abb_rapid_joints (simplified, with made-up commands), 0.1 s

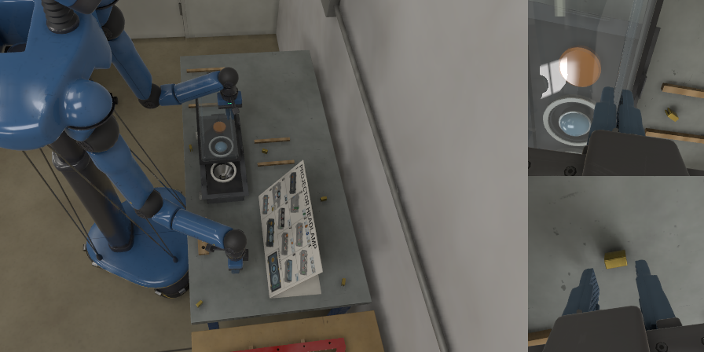R joints 31 8 88 0 -96 -26, 429 -422 49, 0 0 -100, -8 -100 0, 40. L joints -4 7 109 0 -114 95, 465 186 151, 2 0 -100, 100 0 2, 6. Torso joints 784. Base. Camera 382 -954 1587, 11 50 -86, 99 -13 6
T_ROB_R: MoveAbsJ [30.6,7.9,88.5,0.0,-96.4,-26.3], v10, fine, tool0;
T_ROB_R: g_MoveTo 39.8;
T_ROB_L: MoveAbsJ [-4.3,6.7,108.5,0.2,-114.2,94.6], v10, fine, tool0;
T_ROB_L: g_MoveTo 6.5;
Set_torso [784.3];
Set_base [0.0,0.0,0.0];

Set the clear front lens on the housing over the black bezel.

T_ROB_R: MoveAbsJ [30.6,7.9,88.4,0.0,-96.4,-26.3], v10, fine, tool0;
T_ROB_L: MoveAbsJ [-11.6,9.0,105.5,0.5,-114.4,102.1], v400, fine, tool0;
T_ROB_L: g_MoveTo 0.0;
